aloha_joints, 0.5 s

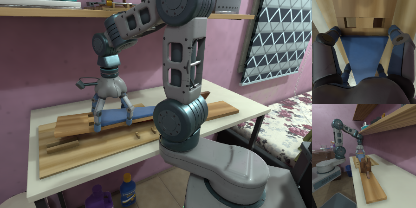R joints 10 11 -4 125 0 58 77, 488 -130 87, 1 0 -100, -15 -99 0, 136, tips 0 -85 158, 89 0 158, 0 70 158, -69 0 158. Torso joints 490. Base. Camera 173 399 447, 24 -86 -45, -96 -29 3
[0.175, 0.196, -0.073, 2.190, -0.005, 1.013, 1.351, 0.85, 0.000, -0.085, 0.158, 0.089, 0.000, 0.158, 0.000, 0.070, 0.158, -0.069, 0.000, 0.158, 0.490, 0.000, 0.000, 0.000]

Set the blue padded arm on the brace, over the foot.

[0.327, 0.260, -0.613, 2.395, -0.005, 1.358, 1.101, 0.75, 0.000, -0.048, 0.161, 0.030, 0.002, 0.160, 0.001, 0.015, 0.147, -0.015, 0.002, 0.147, 0.491, 0.000, 0.000, 0.000]
